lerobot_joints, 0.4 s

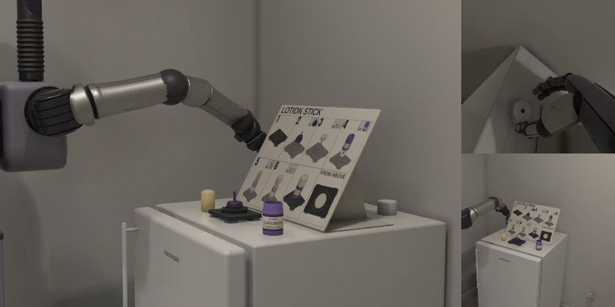R joints 107 10 38 51 -80 -46 68, 701 -126 44, 0 0 -100, 92 -40 0, 49, tips 13 8 105, 20 69 105, 5 70 106, -9 34 55. Torso joints 735. Base. Camera -403 -1760 320, 50 86 -10, 86 -51 0
{"j1.pos": 106.7, "j2.pos": 9.9, "j3.pos": 37.5, "j4.pos": 51.1, "j5.pos": -79.7, "j6.pos": -46.0, "j7.pos": 67.8, "grip.pos": 61, "thumb_x.pos": 12.9, "thumb_y.pos": 7.6, "thumb_z.pos": 104.5, "index_x.pos": 20.2, "index_y.pos": 69.2, "index_z.pos": 105.1, "middle_x.pos": 5.4, "middle_y.pos": 70.1, "middle_z.pos": 105.6, "ring_x.pos": -8.6, "ring_y.pos": 33.6, "ring_z.pos": 55.0, "t1.pos": 734.5, "forward.pos": 0.0, "left.pos": 0.0, "turn_left.pos": 0.0}

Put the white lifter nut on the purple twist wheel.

{"j1.pos": 103.9, "j2.pos": 9.0, "j3.pos": 35.7, "j4.pos": 50.4, "j5.pos": -80.7, "j6.pos": -43.2, "j7.pos": 70.2, "grip.pos": 45, "thumb_x.pos": 12.9, "thumb_y.pos": 12.9, "thumb_z.pos": 104.5, "index_x.pos": 20.1, "index_y.pos": 61.6, "index_z.pos": 105.2, "middle_x.pos": 5.4, "middle_y.pos": 61.7, "middle_z.pos": 105.6, "ring_x.pos": -8.6, "ring_y.pos": 34.3, "ring_z.pos": 54.8, "t1.pos": 734.6, "forward.pos": 0.0, "left.pos": 0.0, "turn_left.pos": 0.0}
